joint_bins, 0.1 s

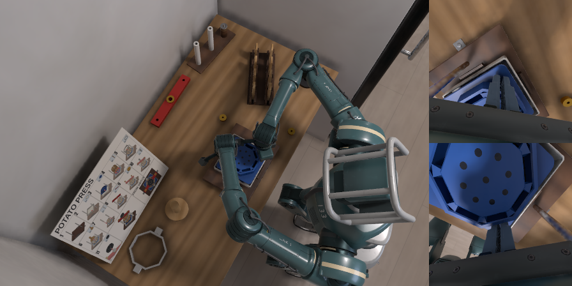R joints 92 49 -93 128 -89 89 -131, 343 -160 80, -1 -1 -100, 50 -87 0, 4. L joints 109 -8 -117 69 -62 71 98, 471 -86 84, 2 2 -100, 50 -87 0, 5. Torso joints 336. Base. Camera 340 364 1607, 11 -32 -94, -96 -26 -3

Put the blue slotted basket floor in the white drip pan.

129 127 127 129 124 129 131 16 129 131 128 133 126 124 129 17 128 128 128 128
